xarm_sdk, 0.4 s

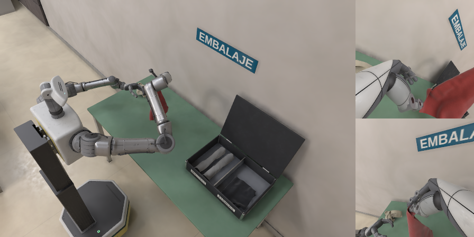R 684 -92 516, 3 71 -70, 100 -4 0, 0, tips 18 49 134, 30 54 136, 6 53 137, -11 51 132. L 697 162 205, -9 -97 -21, -100 9 0, 50, tips 13 -18 134, 24 -84 136, 6 -84 136, -11 -84 131. Base. Camera -152 -1105 1603, 47 47 -75, 72 -69 2
right.set_servo_cartesian([684.1, -92.4, 516.2, 179.9, -45.4, 87.9])
right.set_gripper_position(0)
right.move_thumb(18.3, 48.9, 134.0)
right.move_index(30.3, 54.3, 135.6)
right.move_middle(6.1, 53.4, 136.5)
right.move_ring(-11.2, 51.4, 131.7)
left.set_servo_cartesian([697.4, 162.3, 205.2, 178.7, -77.6, -93.9])
left.set_gripper_position(408)
left.move_thumb(13.2, -17.8, 134.3)
left.move_index(24.4, -83.9, 135.9)
left.move_middle(6.3, -83.6, 135.6)
left.move_ring(-11.4, -84.2, 131.4)
base.move(0.0, 0.0, 0.0)

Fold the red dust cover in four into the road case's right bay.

right.set_servo_cartesian([683.9, -92.4, 516.6, 179.9, -45.3, 88.0])
right.move_thumb(21.6, 75.6, 121.0)
right.move_index(21.2, 38.4, 128.5)
right.move_middle(5.8, 43.3, 130.7)
left.set_servo_cartesian([697.3, 162.2, 205.5, 178.8, -77.6, -94.0])
left.set_gripper_position(406)
left.move_thumb(13.6, -17.5, 134.4)
left.move_ring(-11.4, -84.3, 131.4)
